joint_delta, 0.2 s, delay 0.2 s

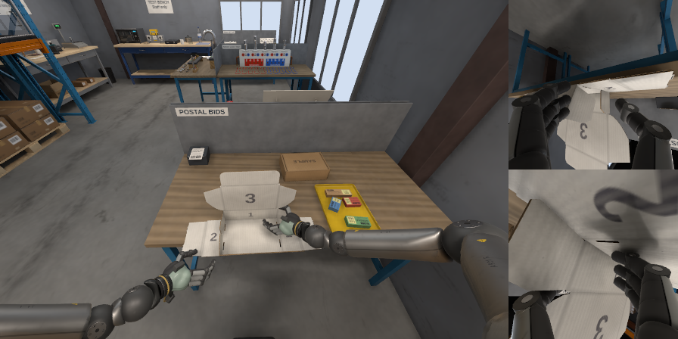R joints 61 45 -115 95 20 -17 -45, 604 -100 47, 69 53 -49, -72 57 -40, 69, tips 0 -47 145, 23 36 146, 0 39 146, -23 40 146. L joints 50 67 -122 120 34 -19 -42, 422 188 46, 67 -48 -56, 61 79 5, 68, tips 0 43 145, 23 -42 146, 0 -42 147, -23 -45 147. Torso joints 811. Base. Camera 137 -2 746, 75 -2 -66, -3 -100 0

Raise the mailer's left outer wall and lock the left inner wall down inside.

R494497497496505495493498t500501500i500505501m500500500r500500500 L378464493400660621551502t500500500i500500500m500499500r500502500 B500500500
